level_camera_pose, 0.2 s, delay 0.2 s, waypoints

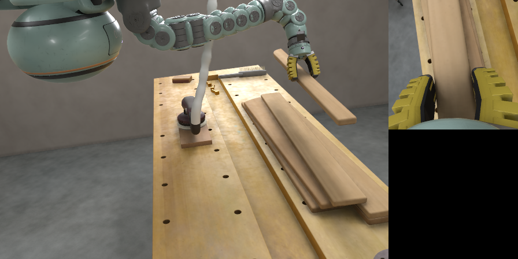R 315 367 1193, 3 83 -55, -100 1 -5, 45. Camera 644, -4 40 92, 99 11 0
R579592548503583445400501495045

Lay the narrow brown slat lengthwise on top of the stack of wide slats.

R579598548503584445400501496035
